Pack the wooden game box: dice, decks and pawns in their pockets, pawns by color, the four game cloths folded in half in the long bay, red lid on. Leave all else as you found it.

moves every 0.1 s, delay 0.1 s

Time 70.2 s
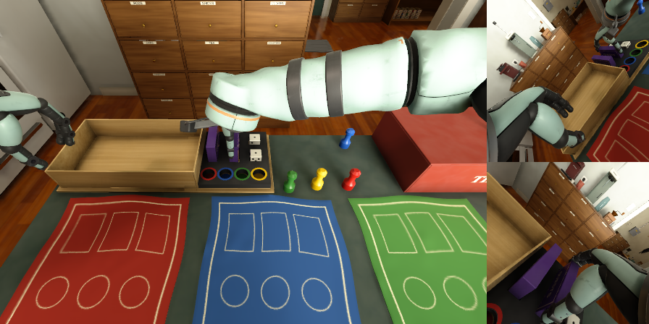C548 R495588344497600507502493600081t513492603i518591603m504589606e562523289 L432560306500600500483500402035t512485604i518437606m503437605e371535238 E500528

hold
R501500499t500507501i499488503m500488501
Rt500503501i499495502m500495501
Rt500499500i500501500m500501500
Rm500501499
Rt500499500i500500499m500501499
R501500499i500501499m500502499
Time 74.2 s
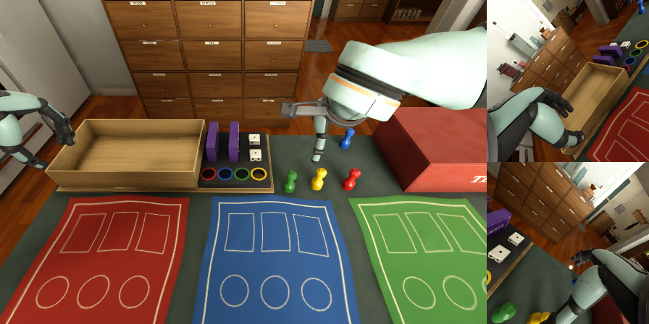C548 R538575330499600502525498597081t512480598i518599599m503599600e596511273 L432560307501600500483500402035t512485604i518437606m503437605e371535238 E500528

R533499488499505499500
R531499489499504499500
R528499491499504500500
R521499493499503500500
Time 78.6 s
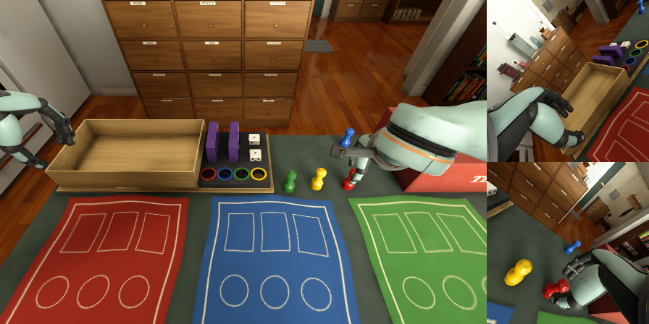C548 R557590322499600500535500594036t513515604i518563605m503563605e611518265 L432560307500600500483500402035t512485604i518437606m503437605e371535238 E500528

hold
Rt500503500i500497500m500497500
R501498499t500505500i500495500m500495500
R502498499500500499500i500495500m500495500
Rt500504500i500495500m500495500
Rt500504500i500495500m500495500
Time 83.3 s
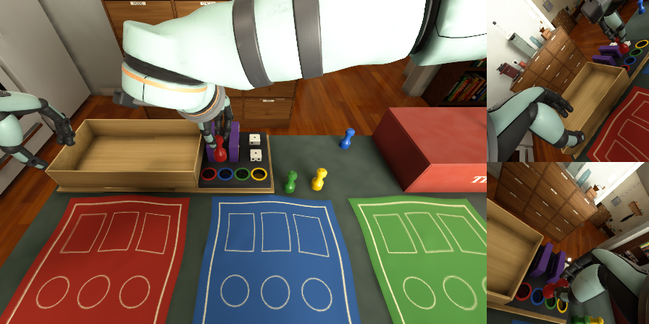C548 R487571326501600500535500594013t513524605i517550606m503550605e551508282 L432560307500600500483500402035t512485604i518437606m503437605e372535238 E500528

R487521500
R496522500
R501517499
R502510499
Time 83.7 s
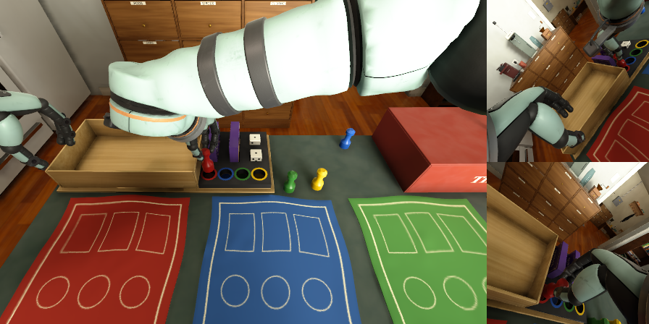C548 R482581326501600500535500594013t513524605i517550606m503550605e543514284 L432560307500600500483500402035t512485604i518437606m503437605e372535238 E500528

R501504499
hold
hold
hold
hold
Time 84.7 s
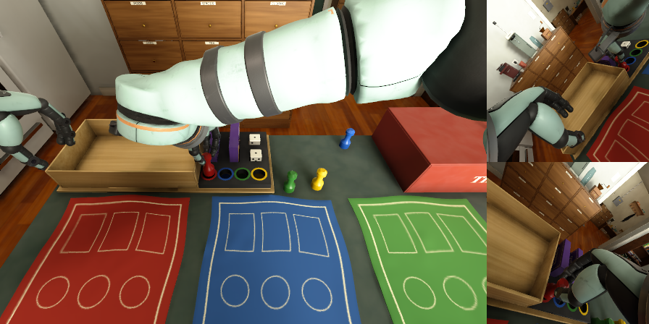C548 R482583326500600500535500594013t512524604i517550606m503550605e543515285 L432560307500600500483500402035t512485604i518437606m503437605e372535238 E500528

hold
R500500499
R500501499
R500501499
R501501498
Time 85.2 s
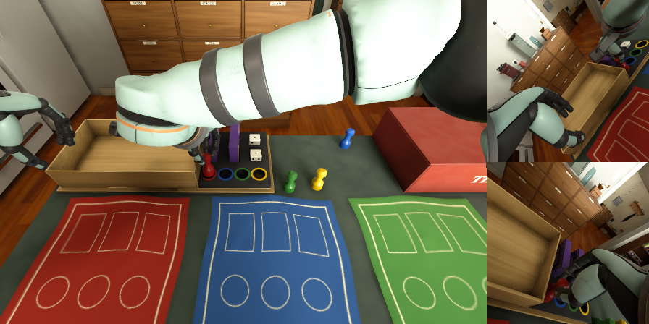C548 R482583326500600500535500594013t512524604i517550606m503550605e543516285 L432560307500600500483500402035t512485604i518437606m503437605e372535238 E500528

R501503498
R501504499
R501504499
R501498499
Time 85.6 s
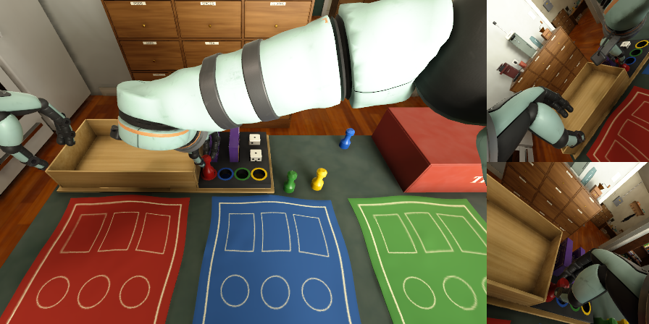C548 R482585326500600500535500594013t512525604i517550606m503550605e543517285 L432560307500600500483500402035t512485604i518437606m503437605e372535238 E500528

hold
hold
hold
hold
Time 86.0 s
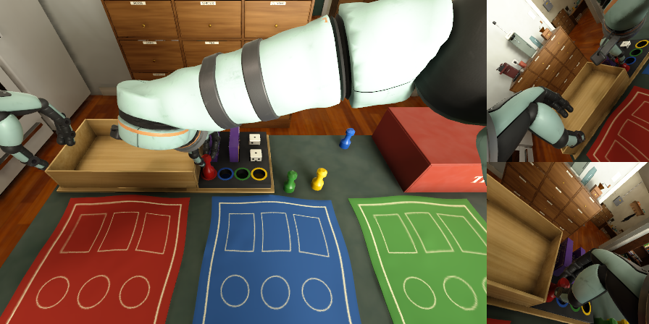C548 R482584326500600500535500594013t512525604i517550606m503551605e543516285 L432560307500600500483500402035t512485604i518437606m503437605e372535238 E500528

Rt501510498i500491497
hold
hold
hold
R501497500
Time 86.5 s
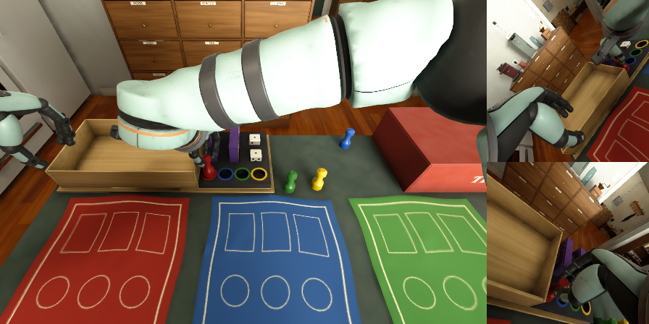C548 R482584326500600500535500594013t512524604i518550606m503551605e543516285 L432560307500600500483500402035t512485604i518437606m503437605e372535238 E500528

R500497500
hold
R501500499
R501502499
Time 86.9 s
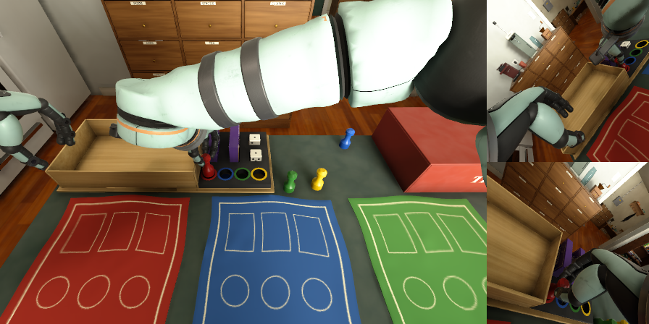C548 R482584326500600500535500594013t512524604i518550606m503551605e542516285 L432560307500600500483500402035t512485604i518437606m503437605e372535238 E500528

R501503499
R501503499
R501503499t502511497
R501502499
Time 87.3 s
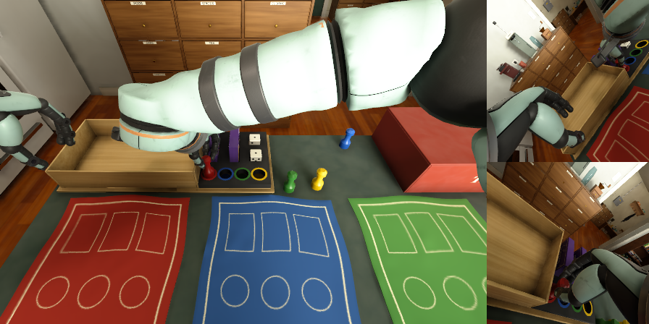C548 R482586326500600500535500594013t512524604i518550606m503551605e542517285 L432560307500600500483500402035t512485604i518437606m503437605e372535238 E500528

R501501499
hold
hold
Rt502510497i499492497
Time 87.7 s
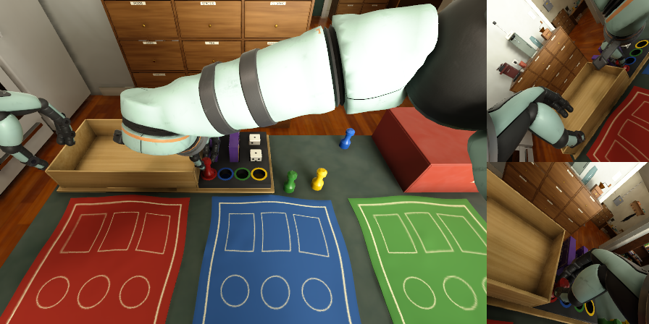C548 R482587326500600500535500594013t513524604i518550606m503550605e542518286 L432560307500600500483500402035t512485604i518437606m503437605e372535238 E500528

Rt501504499i500497499m500499500
Rt500499500i500501500m500501500
Ri500501500
Rt500498500i500502500m500502500
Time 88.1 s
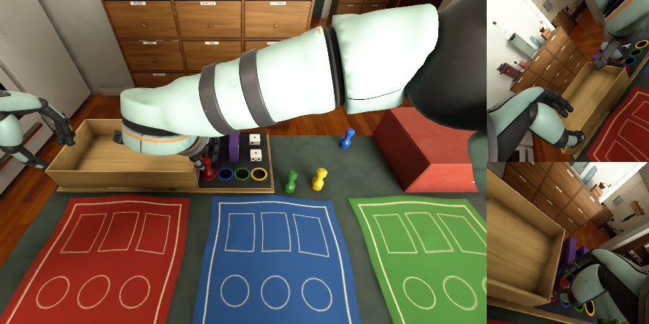C548 R482587326500600500535500594015t513523604i518551606m503551605e542518286 L432560307500600500483500402035t512485604i518437606m503437605e372535238 E500528

Rt500498500i500502500m500503500
Rt500496500i500504500m500504500
Rt500496500i500507500m500506500
Rt500498500
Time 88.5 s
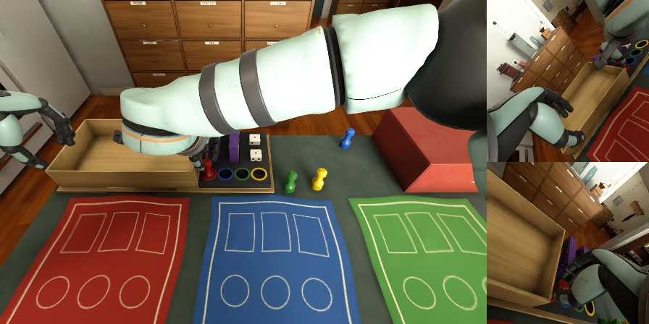C548 R482587326500600500535500594020t513521604i518553606m503554605e542518286 L432560307500600500483500402035t512485604i518437606m503437605e372535238 E500528

hold
hold
hold
R501496499m500501500
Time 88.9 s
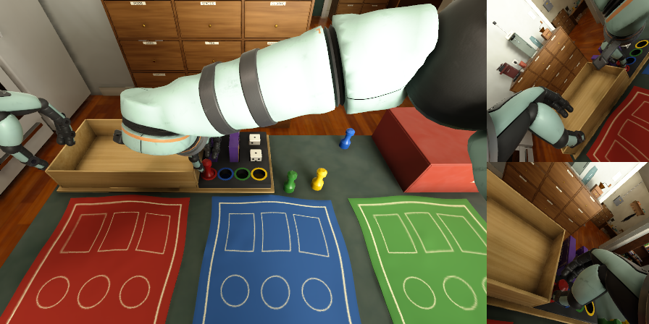C548 R482587326500600500535500594027t513519604i518559606m503559605e542518286 L432560307500600500483500402035t512485604i518437606m503437605e372535238 E500528

R501492499t500496500i500506499m500505500
R501485499
R502480499i500504500
R506477500
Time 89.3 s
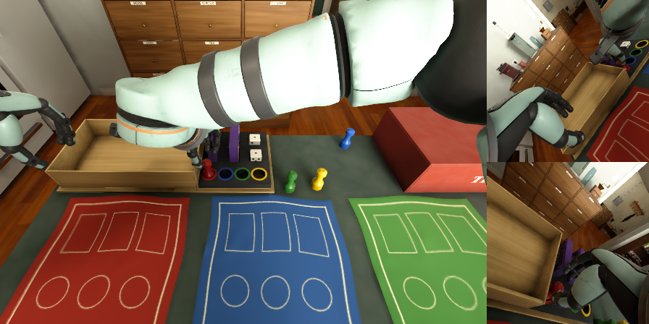C548 R482583326500600500535500594035t512516604i518564605m503563605e542516285 L432560307500600500483500402035t512485604i518437606m503437605e372535238 E500528

R511477502
R518485504
R525494506
R528499508
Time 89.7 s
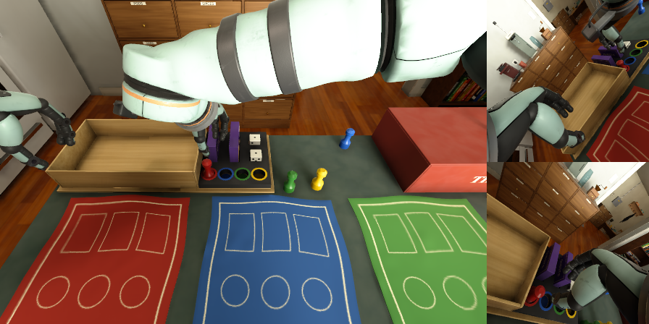C548 R487576328500600500535500594036t512515604i518564605m503564605e547511284 L432560307500600500483500402035t512485604i518437606m503437605e372535238 E500528

R528500508
R527501507
R527501507
R527500508500500500500
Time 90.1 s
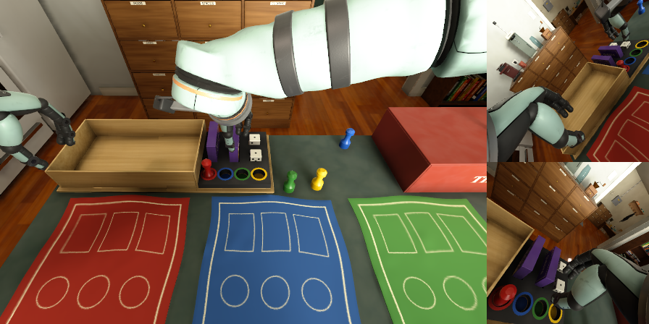C548 R499577332500600500535500594036t512515604i518564605m503564605e557511284 L432560307500600500483500402035t512485604i518437606m503437605e371535238 E500528

R527500508
R528501507
R528501507
R527500507
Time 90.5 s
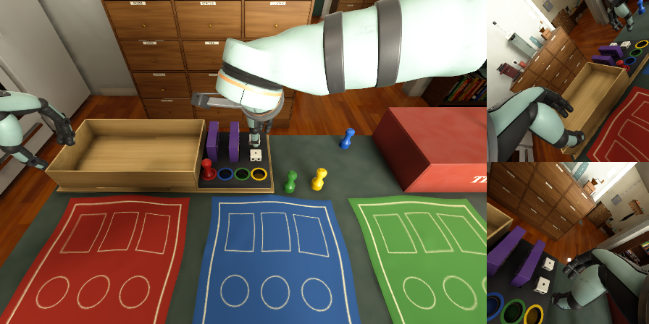C548 R511578336500600500535500594036t512515604i518564605m503564605e567511284 L432560307500600500483500402035t512485604i518437606m503437605e371535238 E500528

R527500508
R527501508
R527501507
R528500507
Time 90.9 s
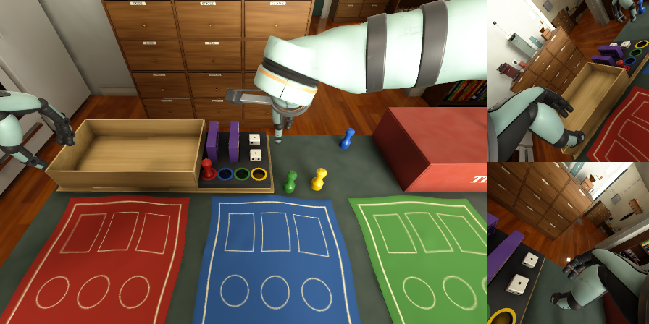C548 R522578339500600500535500594036t512515604i518564605m503564605e576512283 L432560307500600500483500402035t512485604i518437606m503437605e371535238 E500528

R528500507
R527501507
R527501507
R527501508
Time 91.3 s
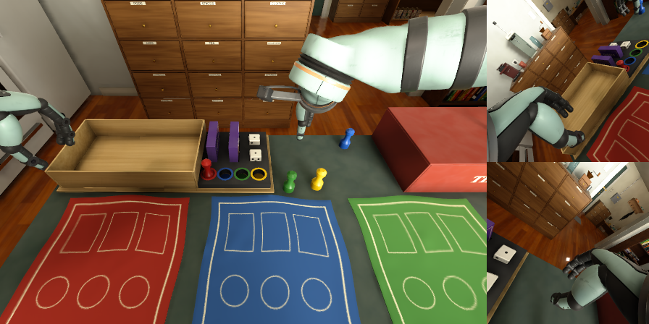C548 R534579343500600500535500594036t512515604i518564605m503564605e585513280 L432560307500600500483500402035t512485604i518437606m503437605e371535238 E500528

R527500508
R527500507
R528501507
R528501507
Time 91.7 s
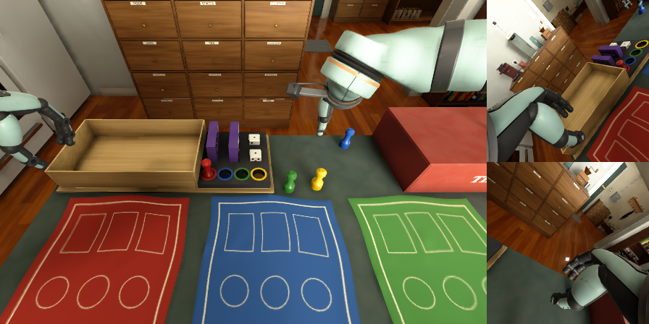C548 R545580347500600500535500594036t512515604i518564605m503564605e592515278 L432560307500600500483500402035t512485604i518437606m503437605e371535238 E500528

R527500507
R527500507
R527501508
R525504507
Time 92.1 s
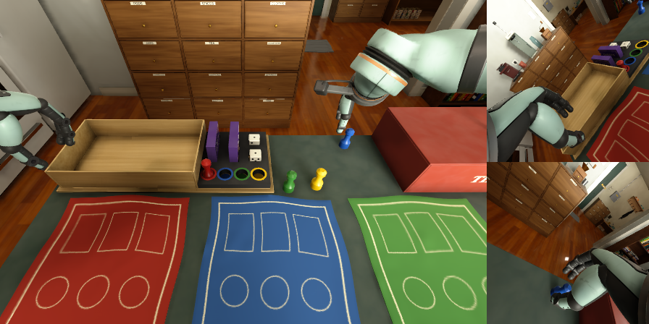C548 R557581350500600500535500594036t512515604i518564605m503564605e598517275 L432560307500600500483500402035t512485604i518437606m503437605e371535238 E500528

R522508506
R515514504
R506517501
R501513499
